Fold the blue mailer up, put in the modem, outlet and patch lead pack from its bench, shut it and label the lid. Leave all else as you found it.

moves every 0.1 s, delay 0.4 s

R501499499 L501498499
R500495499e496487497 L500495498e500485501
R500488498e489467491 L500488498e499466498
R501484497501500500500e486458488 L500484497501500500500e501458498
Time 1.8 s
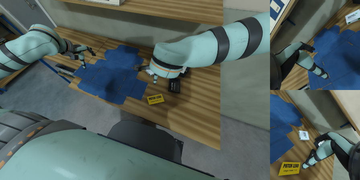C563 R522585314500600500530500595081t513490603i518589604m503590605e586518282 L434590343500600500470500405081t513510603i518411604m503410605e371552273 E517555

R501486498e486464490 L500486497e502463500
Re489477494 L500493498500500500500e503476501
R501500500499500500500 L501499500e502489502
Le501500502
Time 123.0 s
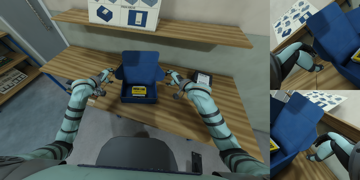C556 R551605341466584543486451586040t513513605i518566606m503566606e603610244 L463605346539584538476550417041t512487604i518433605m503435605e411618255 E503549

R501499513490503514500 L499498513488497486500
R501499512489503515500 L500499512488497487500
R501498512489503515500 L500499512488497487500
R502498512490503514500 L499498512488497487500e507496513
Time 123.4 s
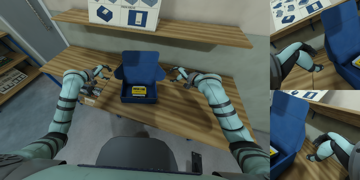C556 R555604346449581529498465594040t513513605i518565606m503566606e606606250 L459604352554581522486535407040t512487604i518434606m503435605e410615262 E503549

R502499512490503514500 L499498512489496487500
R502499512490504514500 L500499512489496487500
R501499511490504514500 L500500512489497487500
R500498506494502509500 L500499507493498492500
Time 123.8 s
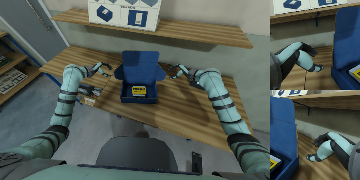C556 R555604351433571519508482598040t513513605i518565606m503566606e605604255 L460604357569571510496518402040t512487604i518434606m503435605e411612268 E503549

R500498501 L500498501497499497500
R500498499
hold
R498499499500500500500 L501499499
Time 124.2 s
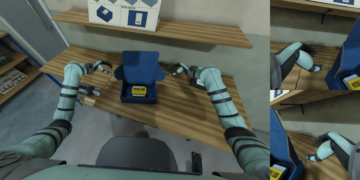C556 R556604356420558512515499599040t513513605i518565606m503566606e604603259 L460604362581558503502501400040t512487604i518434606m503435605e413611272 E503549

R488499498 L510499497
R476499497 L522499495
R471499494 L527499492
R471498492e486509502 L526498489
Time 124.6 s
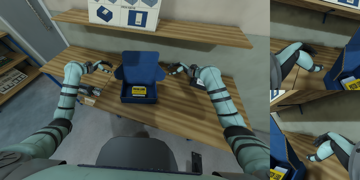C556 R556604357419558512515500599040t513513605i518565606m503566606e603603260 L460604362582557502503500400040t512487604i518434606m503435605e413611272 E503549

R475499491e487509501 L523499488
R479499491m500499500e490507500 L520499489t500499500i500501500
R480499493 L519499491
R480499496t501501500i500498500m500498500 L518498495t501498501i500502500m500502500
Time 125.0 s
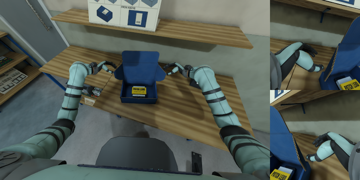C556 R545604355419558512515500599040t513513605i518565606m503566606e599606260 L469604360582557502503500400040t512487604i518434606m503435605e417613271 E503549

R483499499t501505499i500496499m500498499 L517499498t502496500i500503500
R485498501t502511499i499492499m500496499 L515499499t503490499i500507499m500504499e513502503
R487498502t502516497i499489498m500494499 L513498500t503484497i499511498m500506499
R489499503t503515497i499490498m500494499 L511498502t503484496i499511497m500507498
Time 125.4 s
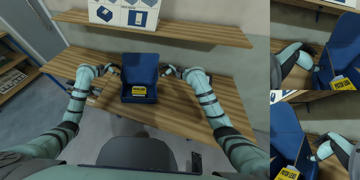C556 R536604352419558512515500599038t511514604i518565606m503565606e595608261 L478604356582557502503500400039t511486604i518435606m503435605e421615270 E503549

R491499503t502515496i500489498m500494499 L509499502t503484495i500511497m500507498
R492498502t502511497i500491498 L507499502t502488497i500509498m500504499
R493498502t501512497i500489498m500493499 L506498502t501489497i500510498m500505499
R494498502i500490497 L506498501t500493499i500507499m500504500
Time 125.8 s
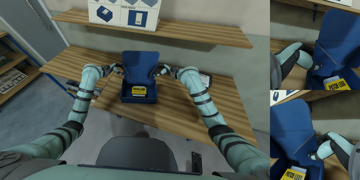C556 R530604353419558512515500599024t512523603i517559605m503560605e591609264 L484604356582557502503500400024t512477603i517442605m503440605e426615272 E503549

R495498502t501509497i500491497m500495499 L505498501t500497499
R496498502t502508497i500492497m500496499 L504498502t501496499
R496498502t502508497i500492498 L504498502t502495498i500505499m500501500
R496498502i500491498 L504498501t502493498m500501500
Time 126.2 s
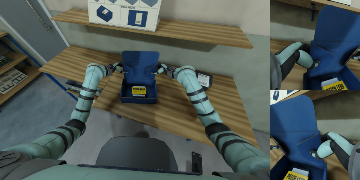C556 R527604355419558512515500599005t512534601i517550603m503552603e589609265 L488604358582557502503500400006t512467601i517450603m503447603e428615273 E503549

R496498501t502509497m500496499 L504499501t503491498i499508498m500504500
Li499509497m500505499
R498498497t503505499i500494498m500497500 L502499497i500510497m500505499
R500498496t502503500i500497499m500498500 L500499495t503494498i500507498m500504499
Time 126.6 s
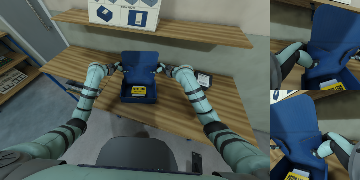C556 R526604356419558512515500599003t511534601i517549603m503551603e588608266 L489604359582557502503500400005t511466601i518450603m503448603e429614274 E503549

R501498495t501501500i500499500m500499500 L498499495t501497499i500502499m500501500
R502498495t500501499i499500500m500500499 L498499495t500499500i499500500m500500499
R504499495t500500499i500501500m500501499 L496499495t500500499i500499500m500499500
R505499495t500502499i500499500m500499499 L494499495t500499499i500501499m500501499
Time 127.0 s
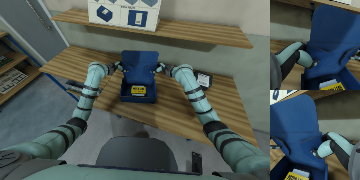C556 R526604356419558512515500599004t511533602i518549604m503550604e588608266 L489604359582557502503500400003t510466602i518451604m503449604e428615273 E503549

R506499495t500502499i500500499m500500499 L493499496t500499499i500500499m500501499
R508498495t500500499i500502499m500502499 L491499496t500500499i500499499m500499499
R510498494t501491500i500509500m500509500 L488498495t500509501i500492501m500492500
R513498494t501493501i500506501m500505501 L486498495t501507501i500495501m500496500
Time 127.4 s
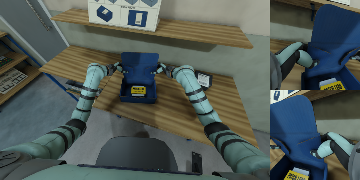C556 R527604355419557512515500599008t511531602i518550605m503552604e590609264 L488604357582557502503500400008t511468602i517449605m503447605e427615272 E503549

R516498495t502487502i500510501m501510501 L483498497t502513502i500489501m500491500
R520498497t503484502i500508501m501508501 L480498499t503516501i500487500m501489500
R531495498t501490501i500506500m500505500 L469496501t502513501i500492500e484496498
R540493499t500496500m500501500e520491492 L460493503t501505500i500498500m500498500e479493499
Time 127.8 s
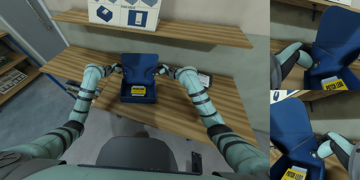C556 R531604353419558512515500599019t511526602i518556604m503558604e593609262 L483604356582557502503500400018t510474603i517444605m503442605e424615270 E503549

R528494499t500501500 L471493502t500499500i500502500e485494501
R510497499 Lm500503500
hold
hold
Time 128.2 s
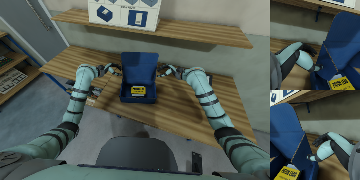C556 R543603352419557512515500599041t513512604i518565605m503566605e601606258 L472603356582557502503500400045t513489604i517432605m504431605e416614269 E503549

hold
R503509515501498505500t500495500i500505500m500505500 L502476496505502505500
R507520532501496510500t500490500i500510500m500511500 L504453493510504510500t500498500i500503500m500502500
R509525538501496512500t500485500i500515500m500515500 L506448493511504512500t500497500i500502500m499500500
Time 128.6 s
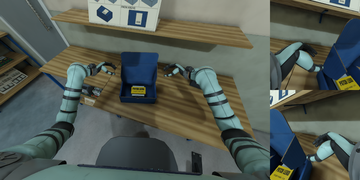C556 R548602352419557512515500599039t513513604i518565605m503565605e602605258 L467602357582557502503500400040t513487604i517434605m504434605e415613269 E503549

R507526536501496511500t500483500i500517500m500517501 L508452494510503513500t500490499i500506499m500502500e492477526
R500529530501497509500t500485498m500515500 L511461496509501515500t500499500i500501500m500500501e498478527
R490533522501499506500i500508499 L515471498507498516500t500492499i500506499m500504500
R479533511501500503500t500496499 L517478500506496516500t500504501i500498501m500501501
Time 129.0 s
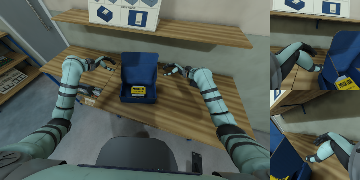C556 R551611365411545508509501600063t513502605i518578606m503578605e596605264 L469585355573568507497513401037t513485604i517436605m503435605e410607276 E503549

R471529503 L518482501505496516500m500501500
R463519499 L518483501505496517500
R460507498 L518483501505495517500t500502500
R474501498 L519484502505495517500
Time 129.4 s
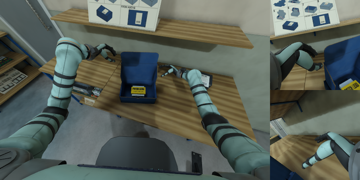C556 R546623373407537505506500600081t513490603i518588605m503589605e584605274 L474574355557581516496522403029t513480604i517440605m504437605e411597287 E503549

L519484502505496517500
R499498499 L519484501505496517500
L521485501505495516500
L531488500505496514500
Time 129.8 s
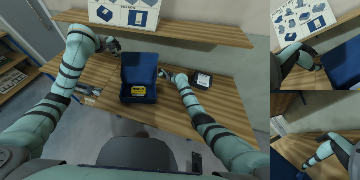C556 R532629373408538506506500600081t513489603i518588605m503590605e576608274 L481568356532591526497529404035t513484605i517437606m504437605e417586299 E503549

L542492499506497511500
L549496497506498506500
L551500495505500501500
L551502495504500499500
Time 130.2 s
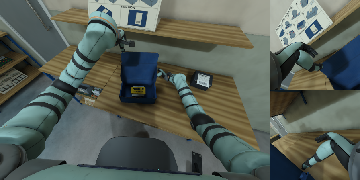C556 R532629373408538506506500600081t513489603i518588605m503590605e576608274 L491563357508594535495535406035t513484604i517437606m504437605e430576307 E503549

L547502495504500499500
L529501496503501499500
L509499498
hold
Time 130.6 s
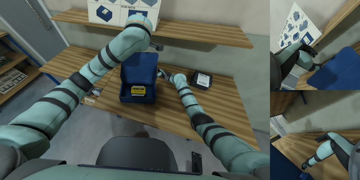C556 R532629373408538506506500600081t513489603i518588605m503590605e576608274 L513563357502591542495542409035t513484604i517437606m504437605e448573309 E503549

hold
hold
hold
R497495495 L505510498502500500500t500495500i500506500m500505500
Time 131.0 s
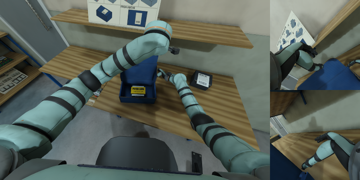C556 R531629373408538506506500600081t513489603i518588605m503590605e576608274 L520563356502590544495544410035t513484604i517437606m504437605e454571308 E503549

R494493493 L509521497504500500500e496506498
R496495495 L510525496504501500500t500495500i500506500m500505500e496507498
R498497497 L508523497504501499500t500496500i500505500m500505500e497507498
L504514498t500496500
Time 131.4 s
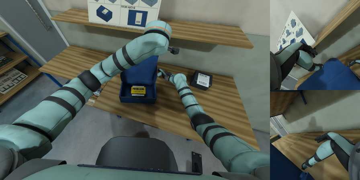C556 R531628372407538506506500600081t513489603i518588605m503590605e576608273 L521565356503589545495545411033t513484604i517438606m504438605e454572308 E503549

L501504499501500500500i500504499m500501499
Lt500491498i500507498m500503499
Lt500497500i500502500m500503500
Lt500497501i500503501m500504501
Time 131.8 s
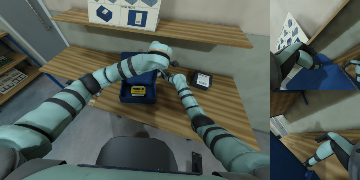C556 R530628371408538506506500600081t513490603i518588605m503590605e576609272 L525575355504587550494550413021t513478605i517445606m504445605e452575307 E503549

Lt500498501i500502501m500504501
Lt500496500i500505500m500505500
Lt500494500i500507500m500506500
Lt500494500i500506500m500506500
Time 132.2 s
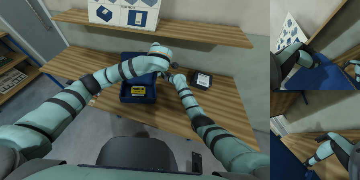C556 R530628371408538506506500600081t513490603i518588605m503590605e576609272 L525575355503587550494550414012t513473604i517449605m504448605e453575307 E503549

Lt500499500i500502499m500505500
Lt500493498i500507498m500501499
Lt501485495i499512496m500502498
Lt502477491i499514494m500503497
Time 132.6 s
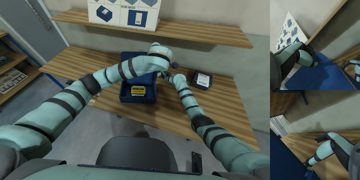C556 R530628371408538506506500600081t513490603i518588605m503590605e576609272 L525575355503587550494550414005t513471605i518453607m504454606e453575307 E503549

L499499499501500500500t503476490m500504498
Rt500498499 L499499500506500499500
L499499501512500499500t502479491
L498499497517500499500
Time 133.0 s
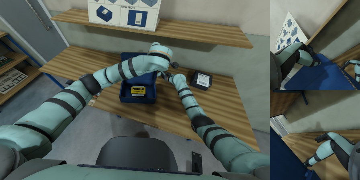C556 R530628371408538506506500600081t513490603i518588605m503590605e576609272 L525575355503587550494550413000t513470605i518458605m504457604e453575307 E503549

L498500492519500499500
Rt500497499 L498502487519500499500
L498504484519500499500e493507498
L498506483520500499500e494506498
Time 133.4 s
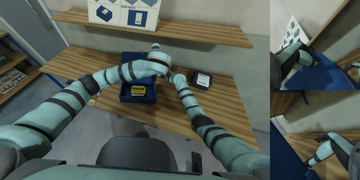C556 R530628371407538506506500600081t513491603i518588605m503590605e576609272 L525575356504578562495562422000t513470605i519457605m503457604e450576307 E503549

L498508482520500499500
Rt501496498 L498511482518500500500
Rt501497498 L498514482517500500500
L498517483516500499500m501505497
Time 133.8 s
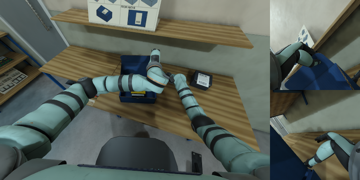C556 R530627371408538506506500600081t513491603i518588605m503590605e576609272 L525576350505558581497581442000t513469605i519457605m503457604e448580306 E503549

Rt500498499 L499519485515500499500
Rt498498499 L499521486514500500500t502484493i497513494m500507496
Rt501498499 L499522486513500500500e503512492
Rt502499499 L499524485514500499500e504514490
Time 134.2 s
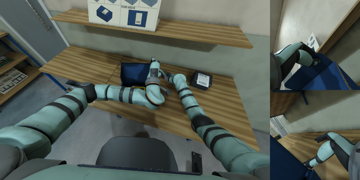C556 R530628371408538506506500600081t513491602i518588605m503590605e576609273 L524581343506536593498593464000t513466604i519456606m504455605e447586303 E503549

L498525484515500499500e505517487
L497525484514500499500e506517485
Rt499499501 L498525486511500500500t502487495i502509497m501505498e506516485
Rt496499501 L499523490506500500500t501495498i501503499m500502499e506514487
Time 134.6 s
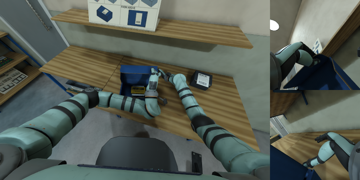C556 R530628372408538506506500600081t513491602i518588605m503590605e576609273 L524590336507515599499599485000t512467604i514456605m503456604e448593299 E503549

R499499500t500498501 L500520494502500500500t500501500i500501500m500501500
Rt500498500 L500517498498500500500t500502500i500501499m500502499
Rt502497499 L500513500495500500500i500504498
Rt503498499 L499511499493500500500i500504498m501505497
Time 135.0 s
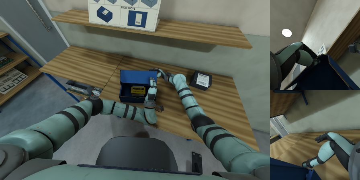C556 R530627372408538506506500600081t513491603i518588605m503590605e576609274 L524600330507495600500600505004t513468604i514452607m502451605e451600293 E503549

Rt501499499 L499510499493500500500t500499499i500503498m501504497
L499510500493500500500t500505499i500495498m501499498
L499510500492500500500t500506499i502494497m501498498
Rt498498499 L499506501494500500500i504495497m502499498
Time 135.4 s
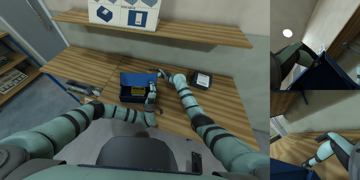C556 R530628372408538506506500600081t514490603i518588605m503590605e576609273 L524605329507499600500600501014t512474605i513449607m502446606e451602290 E503549

Rt497498499 Lt500502500
Rt499498499 Lt500499500i503499501
Rt497499499 Li501501502m501503499
Rt502498499
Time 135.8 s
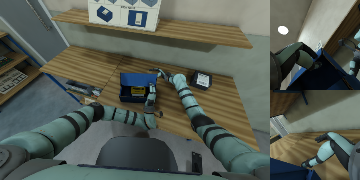C556 R530628372408538506506500600081t515490602i518588605m503590605e576609273 L524609328507508599500600492025t512479604i515443604m503440605e451604288 E503549

L500499498499500500500t500505501i500496501m501499500
Rt502498499 L498494487493502501500t500511500i500489500m500491500
Rt499499499 L497488475485504501500t500516500i500482499m500484500e487498504
Rt502499499 L497483472482505501500i500483499m500483500e488497505
